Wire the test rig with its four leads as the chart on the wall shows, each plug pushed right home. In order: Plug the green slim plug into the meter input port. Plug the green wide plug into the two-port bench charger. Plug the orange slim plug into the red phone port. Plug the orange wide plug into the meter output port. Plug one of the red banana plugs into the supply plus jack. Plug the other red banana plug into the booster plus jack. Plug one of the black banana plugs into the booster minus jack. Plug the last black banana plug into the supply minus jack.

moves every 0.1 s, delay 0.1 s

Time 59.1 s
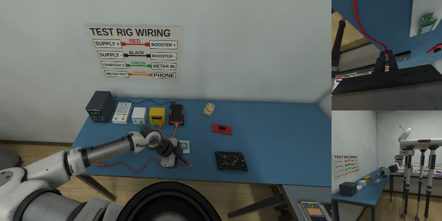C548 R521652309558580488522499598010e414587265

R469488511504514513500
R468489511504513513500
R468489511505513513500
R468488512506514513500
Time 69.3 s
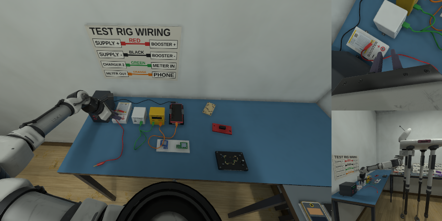C548 R437646372540587530559500419024e414574267

R498497510497518505500e508497530
R498498510497518506500
R498498510498518506500
R499500511498518506500
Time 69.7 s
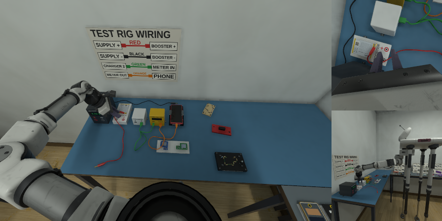C548 R436647376540590517539500408024e417576277

R498498512498518507500
R498498511499518507500
R498498511499518506500
R497499512499518506500e516495525
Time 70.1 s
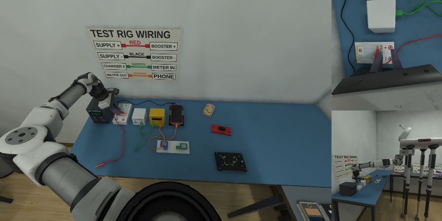C548 R436646381533594503509500400024e423576291

R498500512500518507500
R498500512501518507500
R498501512501518506500
R498505511501518506500
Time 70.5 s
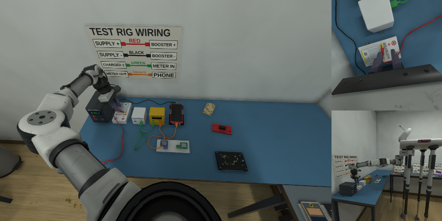C548 R435644386524597496482500402024e429573300

R498507510502517506500
R498507507502514505500
R498508503501508503500
R499508501500503501500
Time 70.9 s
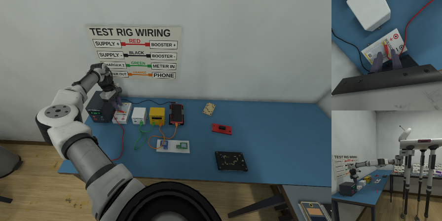C548 R434647390515599493460500408024e433575304

R500507501500501501500e502500503
R500504501
hold
hold
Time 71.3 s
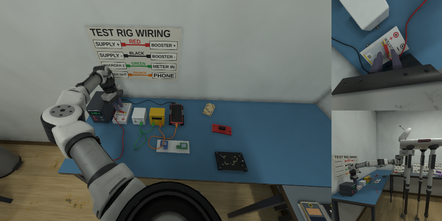C548 R434650390514599493459499409024e433576305

R500501500
R500500500500501500500
hold
hold
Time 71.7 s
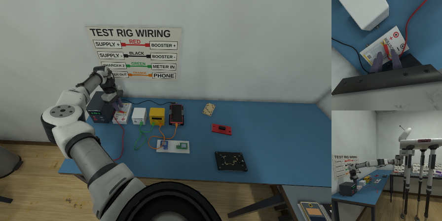C548 R434650390514599493458499409024e433576305

R500501500
R501506500500498499500
R503512501500496498500
R503514501
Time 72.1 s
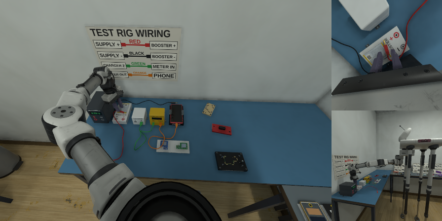C548 R434653390515599493461500408024e433578305

R502513500
R500509500500499500500
R500505500
R500503500
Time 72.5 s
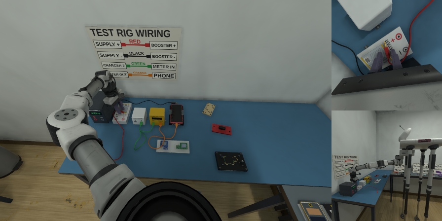C548 R435657391516598493462500407024e434580306

hold
hold
R500500500500500500476
hold
hold
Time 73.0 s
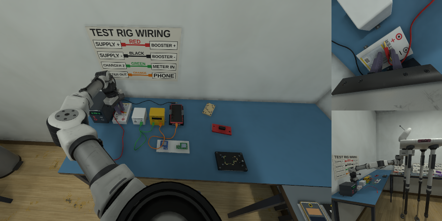C548 R435657390516598493462500407018e434581306

hold
hold
hold
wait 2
R499491498500499500500
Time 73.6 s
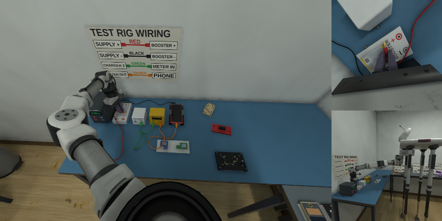C548 R435657390516598493462500407009e434581306

R498483495500496500500
R496483490500490500500
R495489486500485499500e486486482
R494495483500483499500
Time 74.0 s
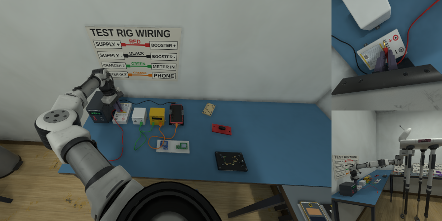C548 R434652388516599495472500404009e431577302

R493498482500482500500
R493500481500481500500
R492501481500481500500
R492501482500482500500e489491479
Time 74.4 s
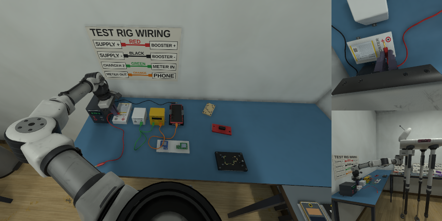C548 R430651379517598501502501400009e422573289

R492502482499482500500
R491501482499481500500
R490501482500481500500
R489502483500482500500
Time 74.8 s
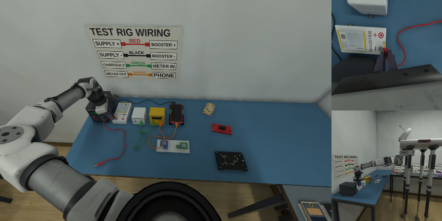C548 R427651372516599504526500403009e419569283

R489501484500482500500e493493479
R488501484500482500500e494492480
R487501484500482500500e495492481
R487501485500481499500e496492483
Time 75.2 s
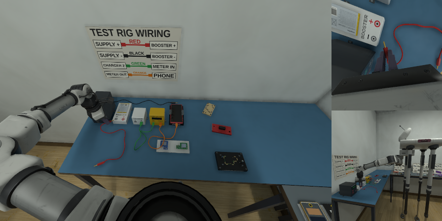C548 R421652365514599510554500416009e416566272

R487500485500481500500
R486500486500482500500
R485501487500482500500
R483502487500481500500
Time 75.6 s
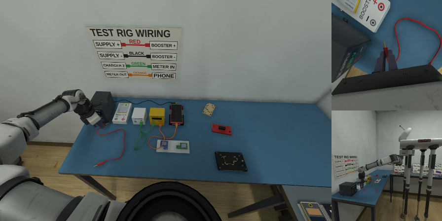C548 R415652359511598513575500434009e414564265

R483503488500481500500e499493489
R482504491500482500500
R481505495500482500500
R482508501499482500500
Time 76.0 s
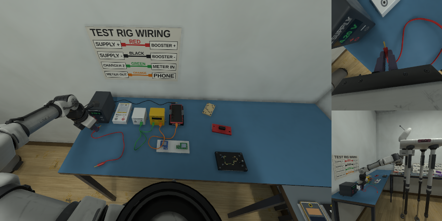C548 R407654355508598516590500457009e414562261

R484510506500481501500
R487513509500481501500e502503512
R489515508500482500500e502505513
R492514506500485500500e502504510
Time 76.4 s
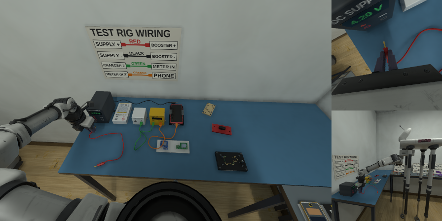C548 R402658358503598517598500480009e414564264

R495514503500488500500
R498514502500493501500
R500514501500497500515
R500509501
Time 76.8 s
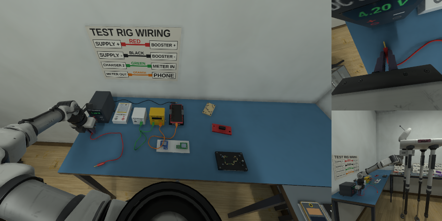C548 R400664359501599517600500495009e415566268

hold
hold
hold
hold
R500499500
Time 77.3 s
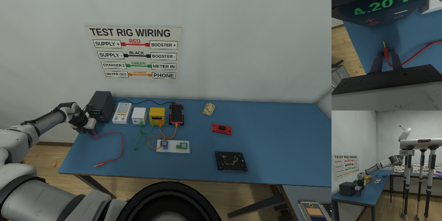C548 R400666359501598517600500495024e414568268

R500496499503500500500
R500493499506500500500
R499491499510500500500
R499491500513500500500
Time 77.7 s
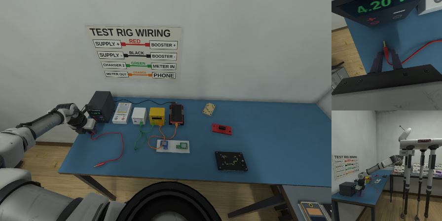C548 R400664359501597523600500495024e414567265

R499493500513500499500
R500494501512500499500e497501479
R500495501508500500500
R500497500505500500500
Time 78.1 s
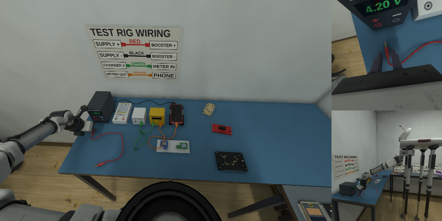C548 R399661359501591541600501496024e412567254

R500498500503500499500
R500499500502500499500
R500500500
hold
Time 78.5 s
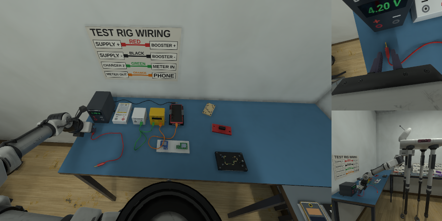C548 R399660359502590544600500495024e412568252

hold
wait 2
R499505501500501500500
R499509502500502500500
R499510501500502500500
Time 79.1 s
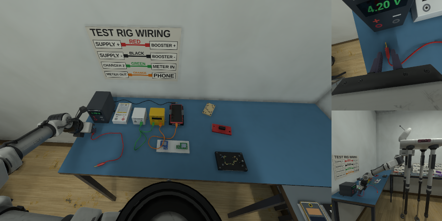C548 R399662359503590544600500494024e412570252

R499508501
R500507500
R500505500
hold
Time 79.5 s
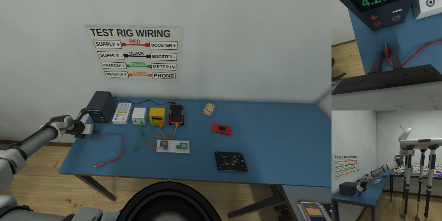C548 R399665359503590544600500493024e411572253

hold
R500500500500501500476
hold
hold
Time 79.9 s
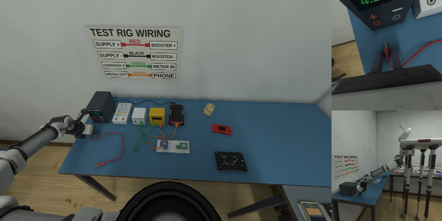C548 R399665359504590544600500492022e411573253

hold
hold
hold
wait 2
R500492500500499500500
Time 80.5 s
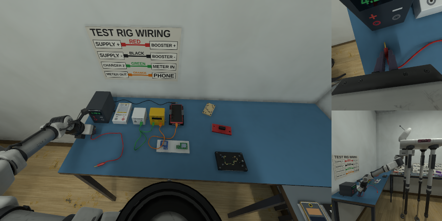C548 R399665359504590544600500492010e411573253

R499484501
R497481504501499500500e501488501
R496485508502498500500e501491503
R496492509
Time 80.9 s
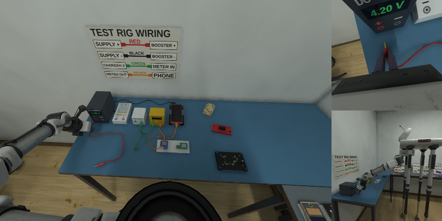C548 R398659361503589545600500495010e412569253

R496498508
R496501506
hold
R499500501
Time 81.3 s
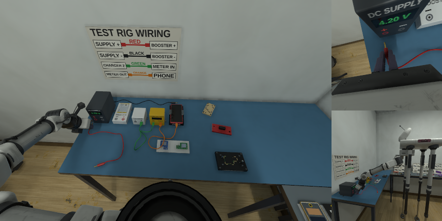C548 R397658364502589545600500495010e412570254

hold
hold
hold
hold
R501500501
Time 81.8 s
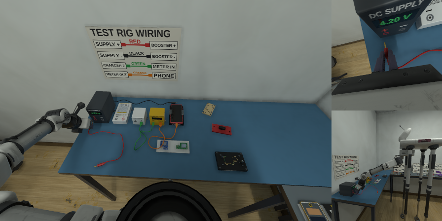C548 R397658364502589545600500495010e412570255

R502499503
R503499504
R503499504500499500500
R502499504
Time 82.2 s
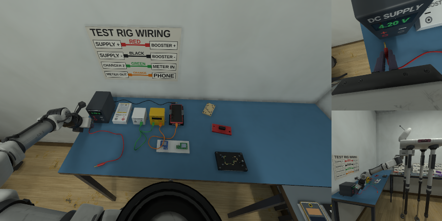C548 R398658365502589545600500496010e412570256

R502499505
R502499505
R502500504
R502500504
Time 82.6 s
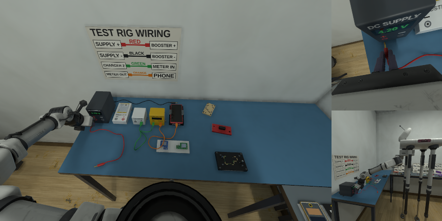C548 R398658367502589545600500496010e412570257

R502500504
R501500505
R500501505
R500501505
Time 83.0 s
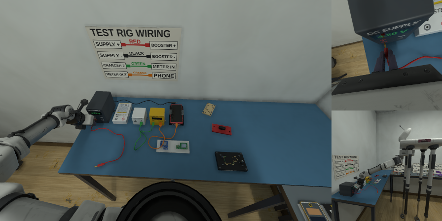C548 R399658369502589545600500496010e412570259

R500501505
R500500505
R500500506
R500500508
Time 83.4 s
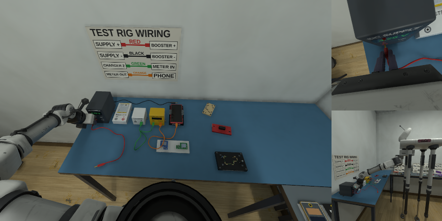C548 R399658371502589545600500496010e413571261

R500500508
R500500508
R500501509
R500501510
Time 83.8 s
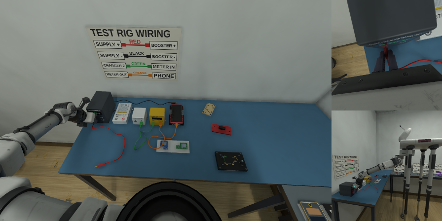C548 R399658373502589545600499496010e413572263

R500500510e502498509
R500500511e502499508
R500500511
hold
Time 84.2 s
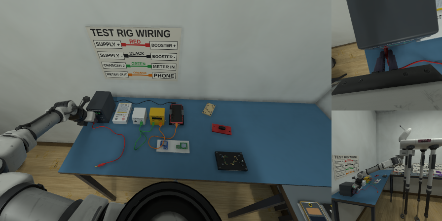C548 R399658373503590543600499496010e413571265

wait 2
R500500506
R500500502503500501515
R500500501503500501511
hold
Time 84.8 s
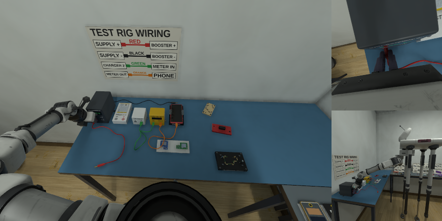C548 R399658373502590544600500496010e413571263

hold
hold
hold
R500498499
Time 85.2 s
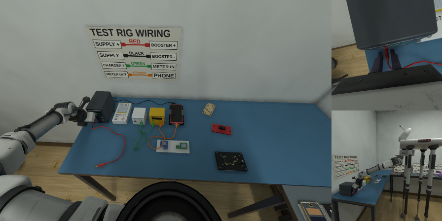C548 R399658373502589546600500496021e413571263

R501490495499501500500
R502482491497503500500
R504481485492507500500
R508486480488511501500e503482502
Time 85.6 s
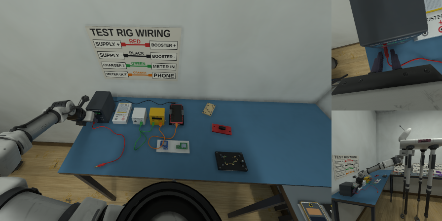C548 R400653370503590543600500493021e413567261

R512493478486513502500
R515498477486514503503
R515501476486514503500
R515502476486513504500
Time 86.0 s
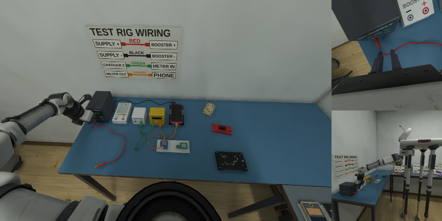C548 R404650362506596526597501476021e414561262

R515502476486513505500
R515502476487514505500e505485508
R514501476487514505500
R514501476487513506500e504490506
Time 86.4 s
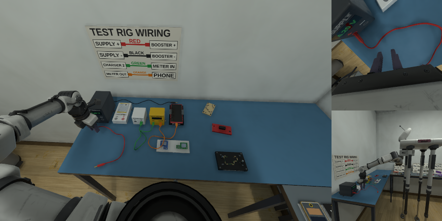C548 R411651352502600506590501457024e416556265

R514501477488513507500e502496504
R513500477488514508500e502496504
R512500477488514509500e501499503
R513500477489514509500e500501502
